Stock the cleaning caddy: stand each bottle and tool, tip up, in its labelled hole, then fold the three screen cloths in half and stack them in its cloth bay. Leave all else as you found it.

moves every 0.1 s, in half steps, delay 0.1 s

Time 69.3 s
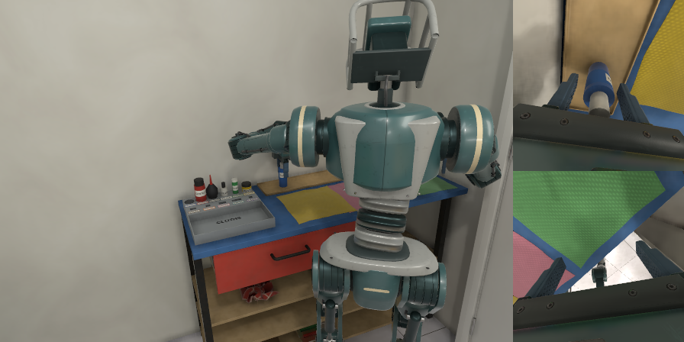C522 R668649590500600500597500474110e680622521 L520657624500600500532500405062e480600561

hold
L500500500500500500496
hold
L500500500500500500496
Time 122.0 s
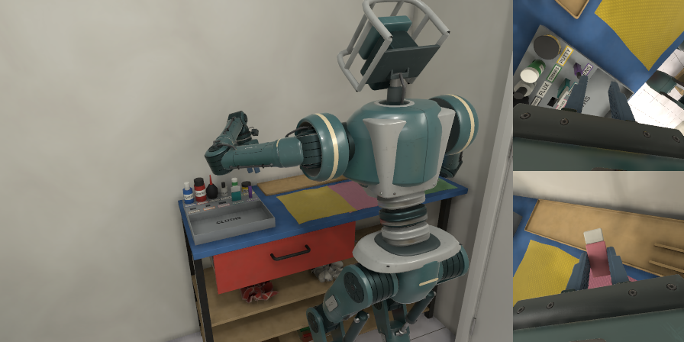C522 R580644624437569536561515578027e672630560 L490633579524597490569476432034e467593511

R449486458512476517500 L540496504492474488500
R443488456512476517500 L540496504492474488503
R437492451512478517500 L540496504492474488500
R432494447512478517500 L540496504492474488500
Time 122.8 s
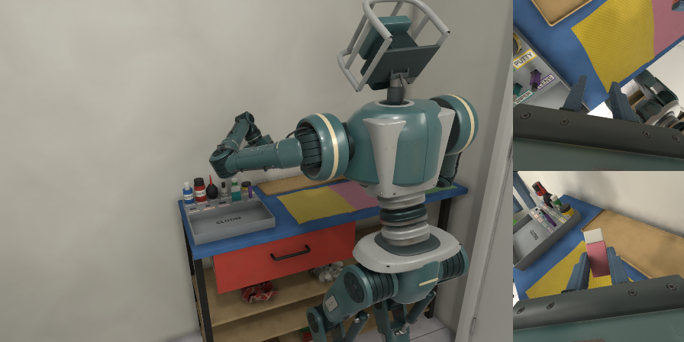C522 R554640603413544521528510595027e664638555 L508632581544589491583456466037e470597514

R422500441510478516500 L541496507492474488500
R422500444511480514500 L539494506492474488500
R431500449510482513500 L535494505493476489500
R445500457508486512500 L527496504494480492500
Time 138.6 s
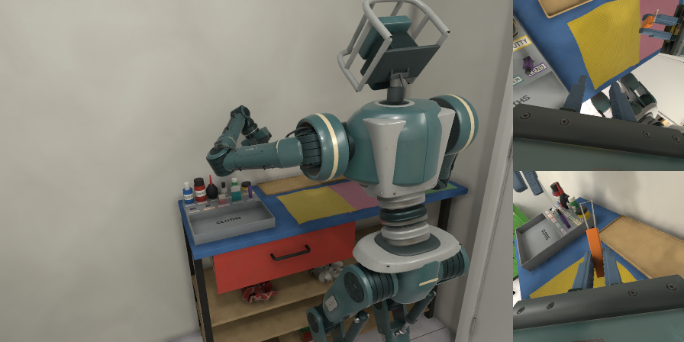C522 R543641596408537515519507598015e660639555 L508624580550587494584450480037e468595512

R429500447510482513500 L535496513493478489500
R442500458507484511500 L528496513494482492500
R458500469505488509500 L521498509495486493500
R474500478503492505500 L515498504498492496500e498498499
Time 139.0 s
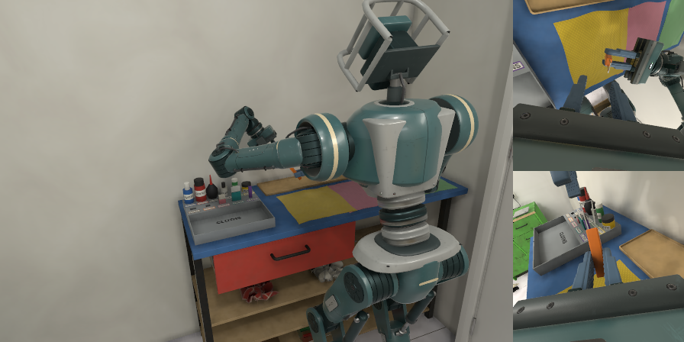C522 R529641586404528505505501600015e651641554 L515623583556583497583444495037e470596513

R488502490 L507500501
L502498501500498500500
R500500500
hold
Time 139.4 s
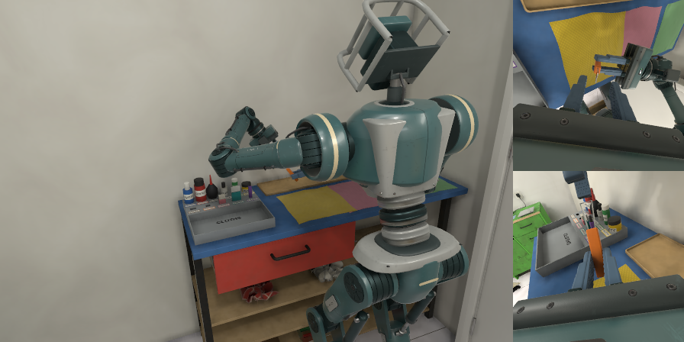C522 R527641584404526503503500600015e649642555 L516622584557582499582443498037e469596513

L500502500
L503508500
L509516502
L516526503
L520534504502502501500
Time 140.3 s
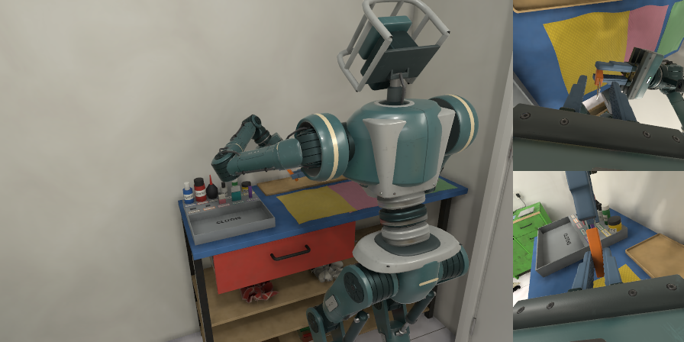C522 R527641584404526503503500600015e649642555 L522632584557582499582443497036e471601514

L516524500
L510516500
hold
L503502500
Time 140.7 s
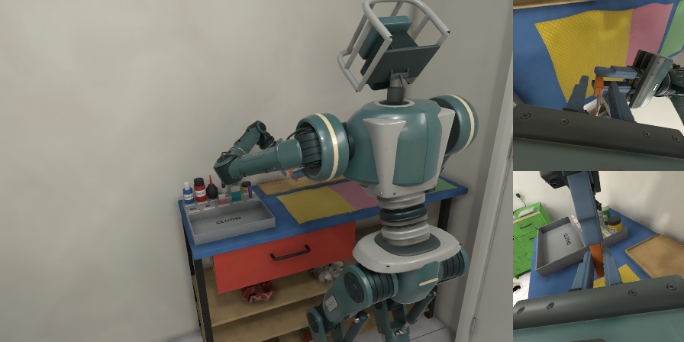C522 R527641584404526503503500600015e649642555 L526638584557582499582443497032e473604514

L500500500
hold
L500500500500500500496
hold
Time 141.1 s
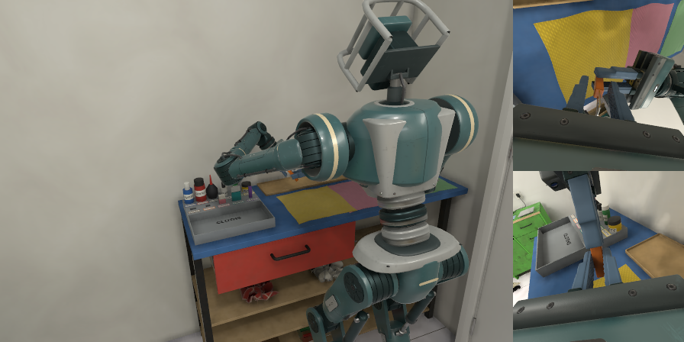C522 R527641584404526503503500600015e649642555 L526638584557582499582443497032e473604514

L500500500500500500496
L500500500500500500496
L500500500500500500496
L500500500500500500496
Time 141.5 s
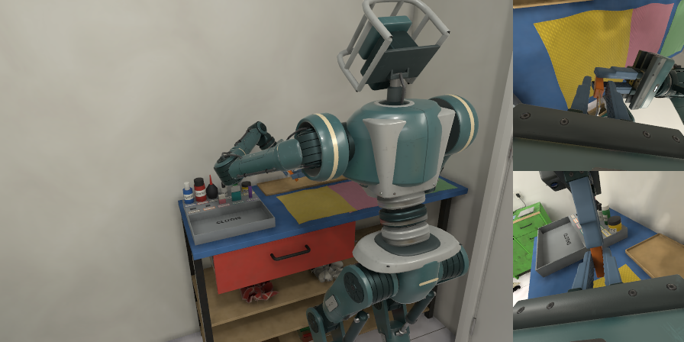C522 R527641584404526503503500600015e649642555 L526638584557582499582443497021e473604514

L500500500500500500496
L500500500500500500496
L500500500500500500496
L500500500500500500496
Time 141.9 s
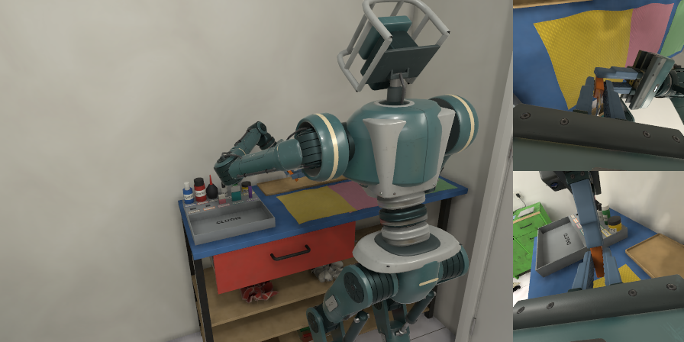C522 R527641584404526503503500600015e649642555 L526638584557582499582443497013e473604514

L500500500500500500497
L498500499500500500497
L498500499500500500497
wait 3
R502500501500500500519
hold
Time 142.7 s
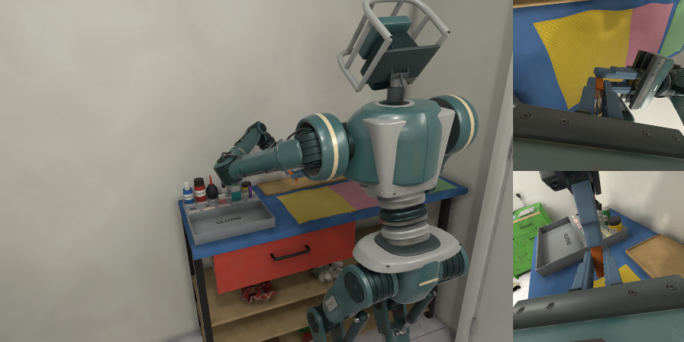C522 R527641583404526503503500600015e649642555 L526638584557582499582443497012e473604514

hold
hold
hold
hold
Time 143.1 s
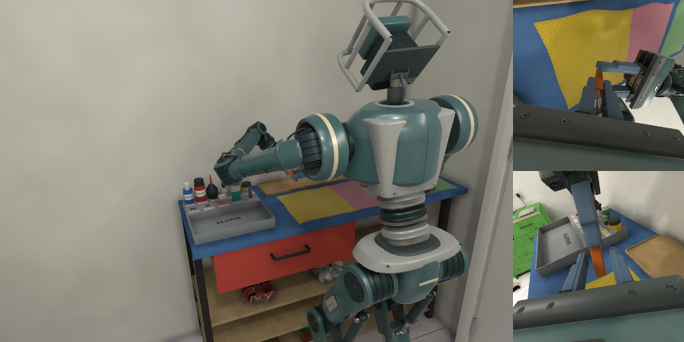C522 R527641584404526503503500600034e649641555 L526638584557582499582443497011e473604514

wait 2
R513496497 L493488502
R528492500 L482476500
R547490505498502499500 L468470495503506503500
R561490511497506497500 L460474488505516507500
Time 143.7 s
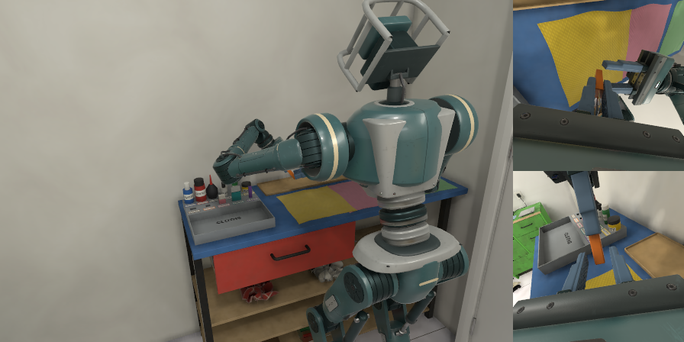C522 R531640584404526503503500600034e651641554 L523635584557582499582443497011e472603514

R571494527494512492500 L457482483507522511500
R576498546490518487500e551490495 L457490480508526512500
R577500555488522483500e544488497 L458496479508528512500
R575502556488522483500 L458496479508528512500
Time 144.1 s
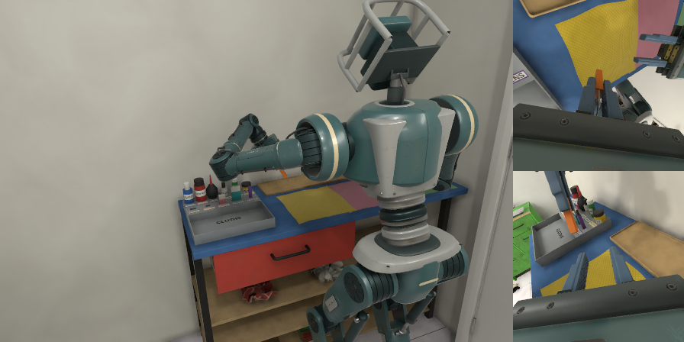C522 R546639591406534511514505599034e663639553 L514631580550587494584450480011e470599512

R575504556487522484500 L458496479508528512500
R575504556487522484500 L458498479510528513500e485482483
R575504556488524483500 L460498480510528513500
R575502556488524483500 L458496479508528512500
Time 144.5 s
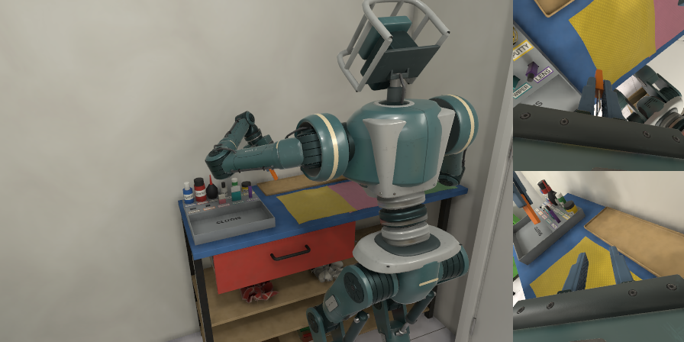C522 R562640603414546522531511595034e672635554 L505631576540591491582460459011e467596510

R575504556488522483500 L458498479508528512500
R577504558488522483500 L460498480508528512500
R575506554487524484500 L460498480508528512500
R572508551487524484500 L458496481510526513500
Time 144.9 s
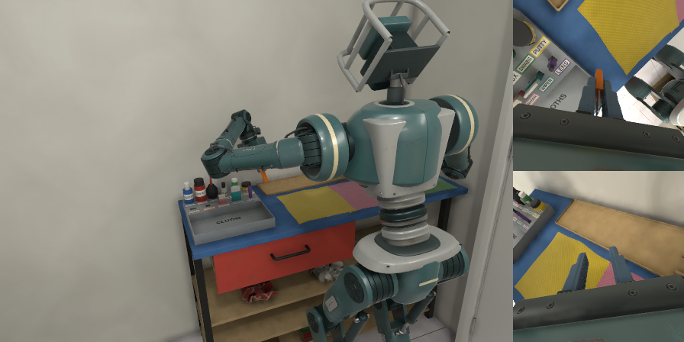C522 R579641615425559532548514587034e678630556 L497630571530595490575470441011e465594506

R566514549488524483500 L457496480510526513500
R563518546488522483500 L458496481508528512500
R560520544488522483500 L458498481508528512500
R560520544488524483503 L457496480508528512500
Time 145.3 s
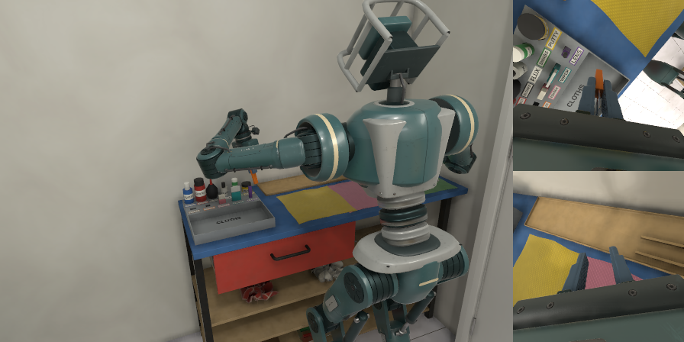C522 R593644625439570537564515576034e682625558 L488629567519598491563481425011e462592501

R560520541487524484500 L448498481508528512500
R560520541485522483500 L439498483508526512500
R560520541488522483500 L425502488508522512500
R560520541488524483500 L412504490508520509500
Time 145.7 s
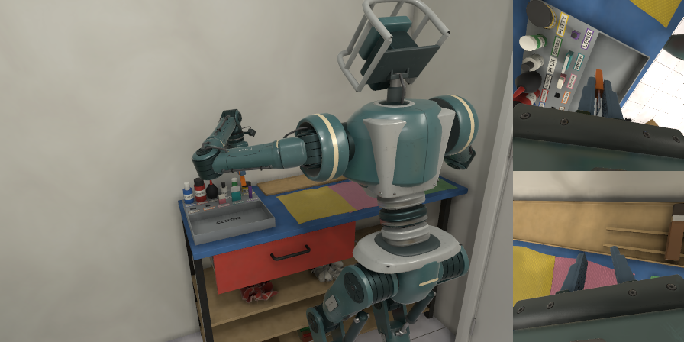C522 R605648634455580539577513562037e682622561 L476629563509599495548491413011e460590494

R560520541488524483500 L405506493505516507500
R560520541488524483503 L403508496505514507500
R558520540488522483500 L406510498505514507500e496488489
R558522540487522484500 L409514501505512507500
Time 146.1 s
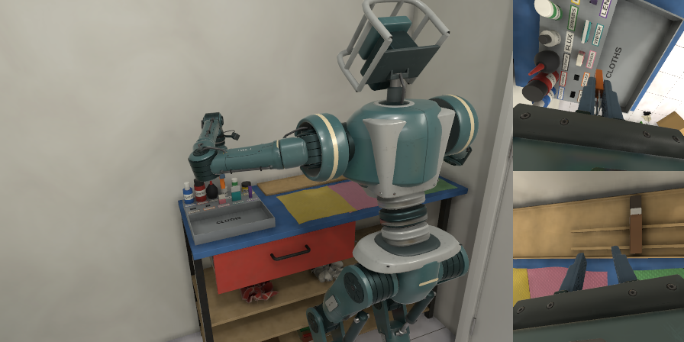C522 R618652643472588538588508547040e680620564 L456630562503600498538497407011e459588489

R557532541487522484500 L426534515503510505500
R550544540489520486500 L450558526
R529554534493512489500 L473568527500504503500
R508556522 L489562520
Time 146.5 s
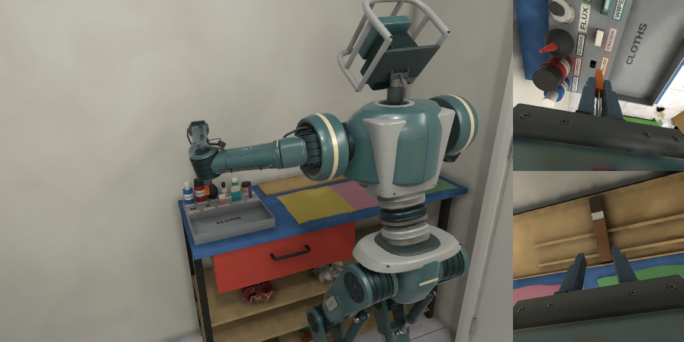C522 R629660652487594532594501533040e675618569 L442639565501600500532499405011e459589492

R498544512501502498500 L498546512
R499530507 L500532503
R499514504 L502516501
R499504502 L500506500
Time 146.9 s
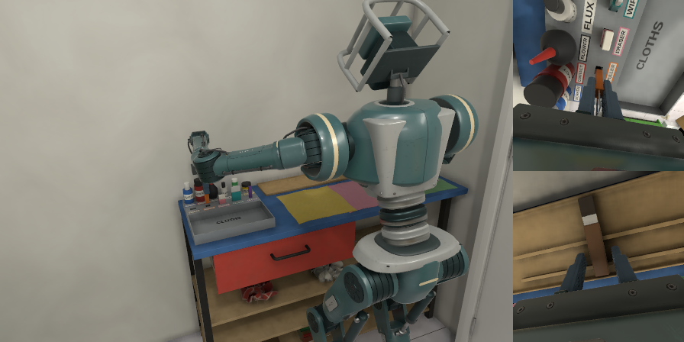C522 R629669654489594533595500532040e671620570 L441648567500600500532500405011e460593494

hold
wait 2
L500502500
L500504500
L500508500
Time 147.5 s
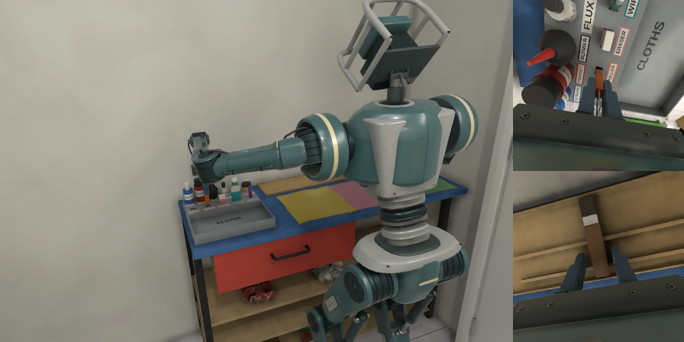C522 R629669654489594533595500532040e671620570 L441648567500600500532500405011e461593494

L500512500
L500512500
L500512500
L501512498
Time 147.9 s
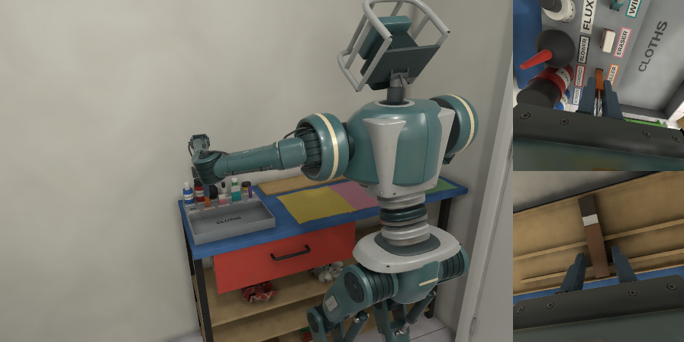C522 R629669654489594533595500532040e671620570 L441651567500600500532500405011e461594495

L501512498
L500512500
L500512500
L500510500
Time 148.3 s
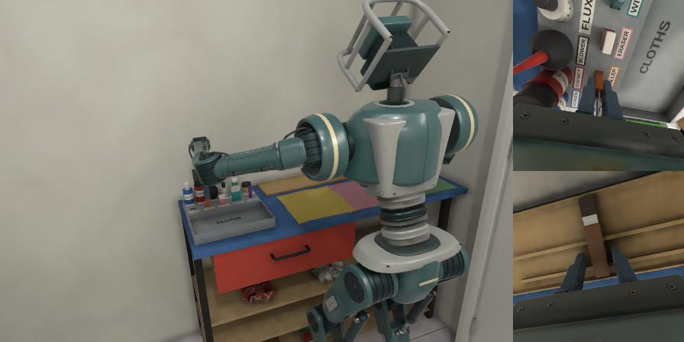C522 R629669654489594533595500532040e671620570 L441653567500600500532500405011e461595495

L500510500
L500512500
L500512500
L500512500
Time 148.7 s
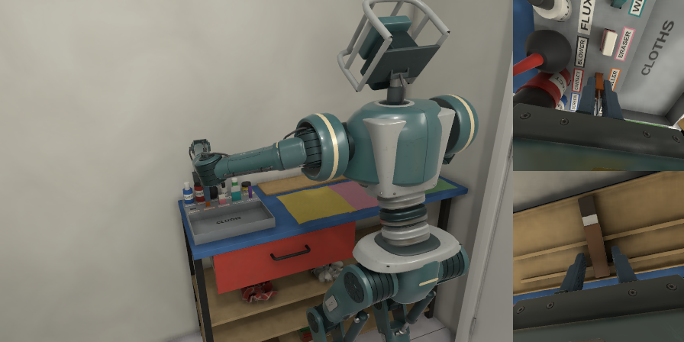C522 R629669654489594533595500532040e671620570 L441656567500600500532500405011e461595495

L500510500
L500510500
L500508500
hold
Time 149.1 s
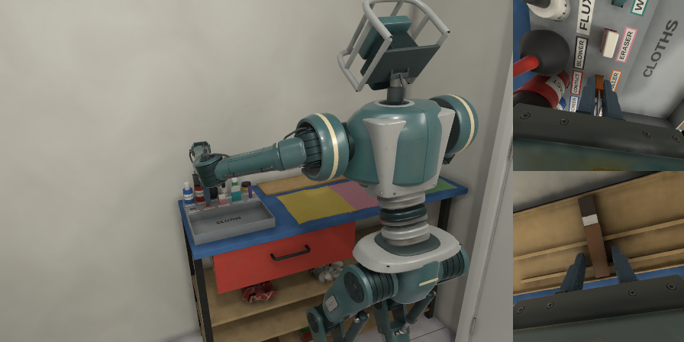C522 R629669654489594533595500532040e671620570 L441658567500600500532500405011e462596495

hold
hold
R500500500500500500496 L502500501500500500519
hold
R500500500500500500496 L500500500
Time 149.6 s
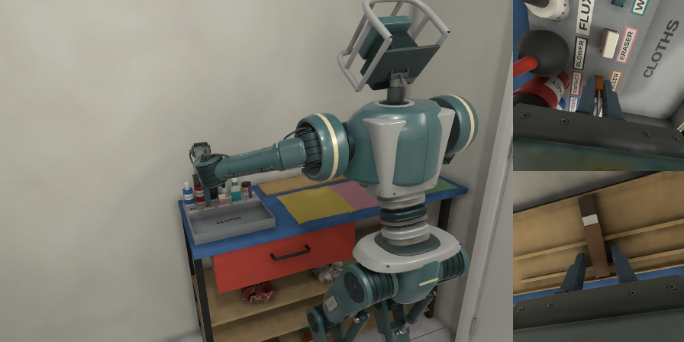C522 R629669654489594533595500532038e671620570 L441658567500600500532500405017e462597495

R500500500500500500496
R500500500500500500496
R500500500500500500496
R500500500500500500496
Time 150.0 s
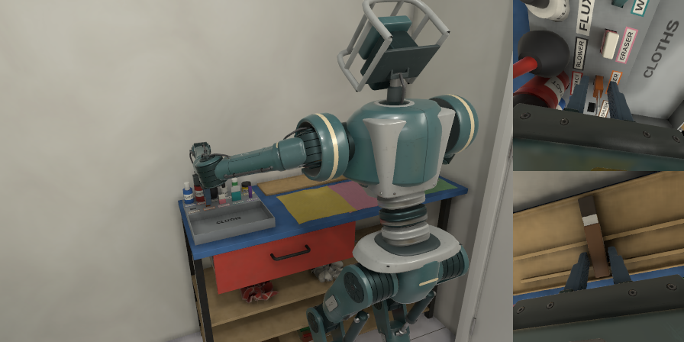C522 R629669654489594533595500532030e671620570 L441658567500600500532500405030e462597495

R500500500500500500496
R500500500500500500496
R500500500500500500496
R500500500500500500496
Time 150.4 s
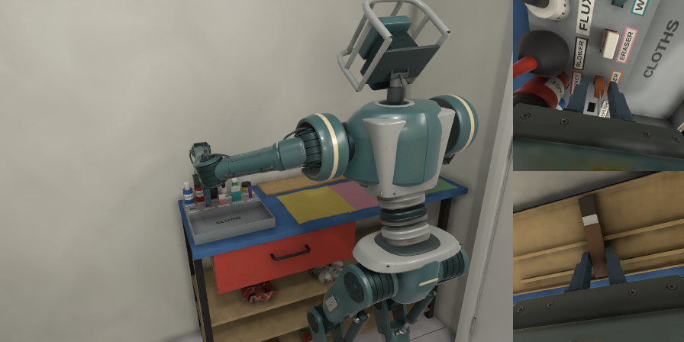C522 R629669654489594533595500532022e671620570 L441658567500600500532500405030e462597495

hold
R500500500500500500496
hold
hold
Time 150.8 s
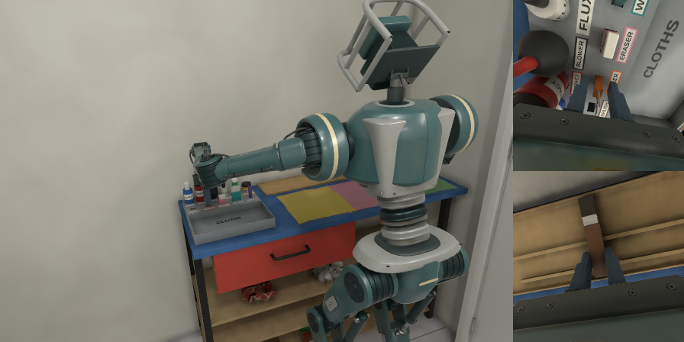C522 R629669654489594533595500532021e671620570 L441658567500600500532500405030e462597495

R501486498 L500486500
R501470496 L500470500
R496450489502498501500 L500450500
R487442481502494504500 L500438500
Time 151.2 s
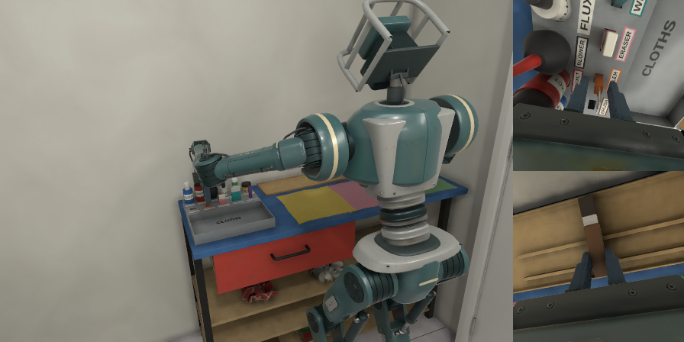C522 R629666654489594533595500532021e672619570 L441655567500600500532500405030e461596495

R466450472505486509500 L502422501501498498500
R447464464509480515500 L509418502500496497500e494470501
R435474460512476517500 L534430502495490496500e496472507
R434480461513476519500 L561452504492480491500
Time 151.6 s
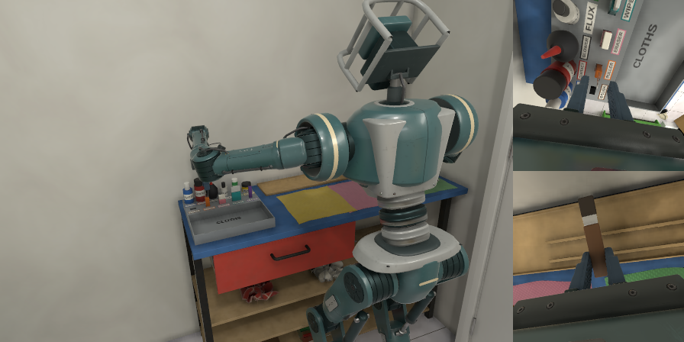C522 R622655648480591535591505540021e676619568 L442640567501600501533500406030e460590494

R434480461513476519500 L580468506492476488500
R434480461512476517500 L586478508490474487500
R432480460512476517500 L586482508489474488500
R432480460513476519500 L581484509492474488500
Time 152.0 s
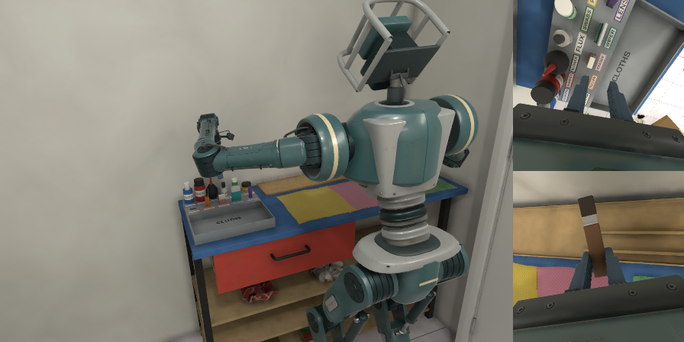C522 R608651640462584539582511556021e678622564 L457632568508600496547492412030e461589497

R433480458513476519500 L575484509492472488500
R435478457512476517500 L569486510490472487500
R435480457513476516500 L565488512490474487500
R432480457513476519500 L562490512492474488503e508500519
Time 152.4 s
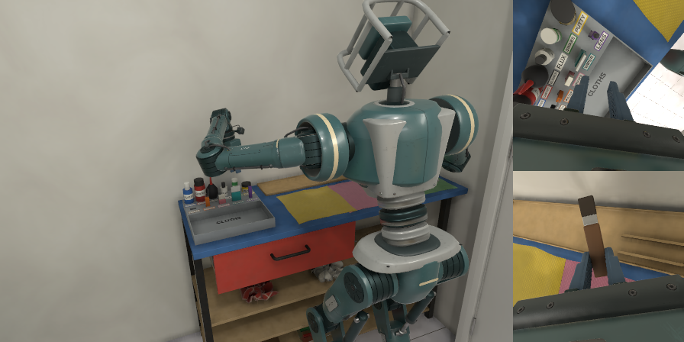C522 R594646631445574538569515571021e678625561 L473628570518598491563482424030e462590502

R429482455513476519500 L558490511492474488500e506494518
R430484453512476517500 L554488513492472488500e505488517
R427488451512476517500 L551490516490472487500e507496516
R424488448513476519500 L550492515490474487504e507498516
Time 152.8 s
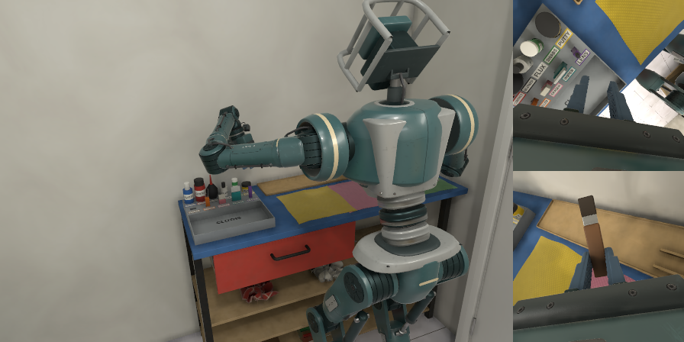C522 R580642621430563533553515583021e675629559 L486626573529595490574471439030e464589506

R421492445512478517500 L547494515492474488500e507502514
R420494443512478517500 L544492515492474488500e509508515
R417496440513478516500 L544492515492474488500
R419500441513478516500 L544492515492474488500
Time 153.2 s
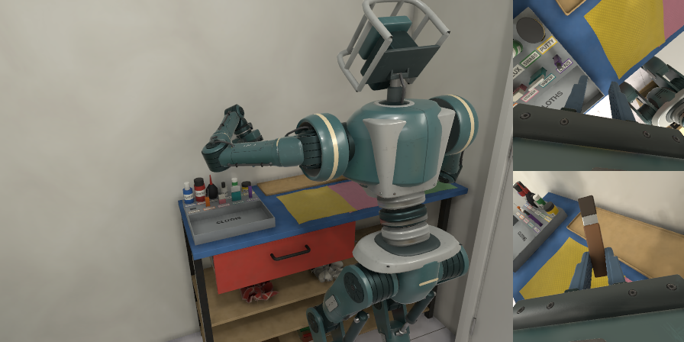C522 R563641610417550525536513592021e669634557 L496624577539592490581461457034e466590509

R419500441510478516500 L541492516492472488500
R420502440510478516500 L543492517492472488503
R422500441511478514500 L543494517492474488500
R423500442511480514500 L541494516492474488500
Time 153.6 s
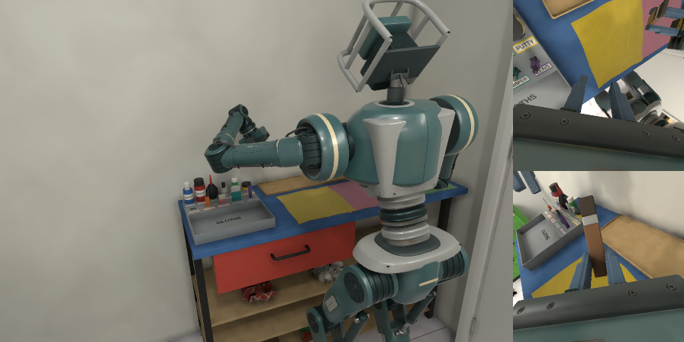C522 R545640597409538515520508598021e660639555 L505623580548587494584452477037e467592512

R431500449510482513500 L537494515493478489500
R442500458508484512500 L531494512495482491500
R460500470505488509500 L521496509495486493500
R475500480503494505500 L513498506497490495500
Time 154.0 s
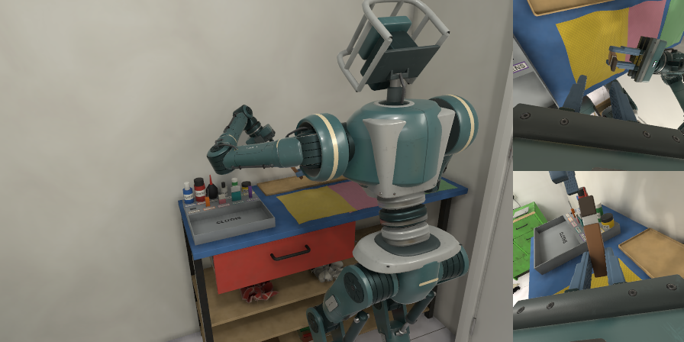C522 R531640586404528505506502600021e651641555 L513621583556583497583444493037e469594513

R488500490 L507498504
hold
hold
hold
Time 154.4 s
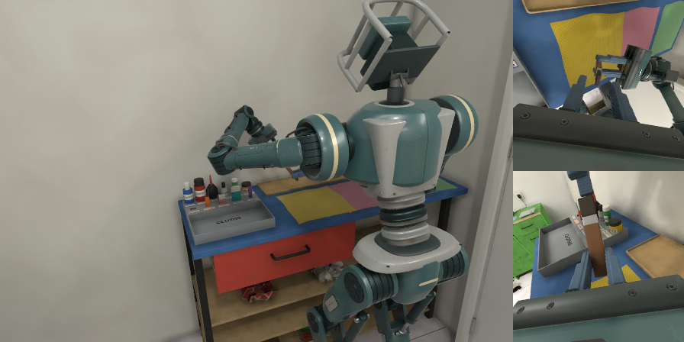C522 R527640583403526503503500600021e649642554 L515621584558582499582442498037e469594513

R500500500 L504508498
L510516498499498502500
L518526497500498503500
L524532499502500501497
L530540498
